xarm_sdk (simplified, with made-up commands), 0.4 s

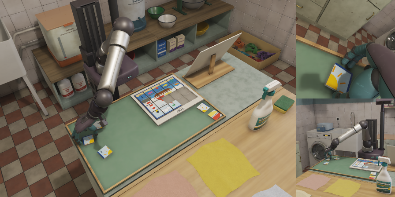R 471 -332 29, -1 -2 -100, -25 -97 2, 58, tips 14 10 124, 24 83 125, 7 84 125, -10 40 66, -21 39 60. Base. Camera 1216 -446 950, -60 37 -70, 57 82 -5
arm.set_servo_cartesian([470.7, -331.5, 29.4, 178.8, 0.3, -14.8])
arm.set_gripper_position(511)
arm.move_thumb(14.4, 10.3, 124.3)
arm.move_index(23.6, 82.6, 125.2)
arm.move_middle(6.5, 83.5, 125.4)
arm.move_ring(-9.7, 40.4, 65.8)
arm.move_little(-21.4, 38.8, 59.6)
base.move(0.0, 0.0, 0.0)

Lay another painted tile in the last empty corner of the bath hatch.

arm.set_servo_cartesian([470.7, -331.2, 22.8, 178.8, 0.3, -14.8])
arm.set_gripper_position(277)
arm.move_thumb(15.0, 22.7, 124.3)
arm.move_index(23.7, 71.0, 125.3)
arm.move_middle(6.5, 71.1, 125.4)
arm.move_little(-21.2, 38.7, 59.6)
base.move(-0.1, -0.1, 0.0)
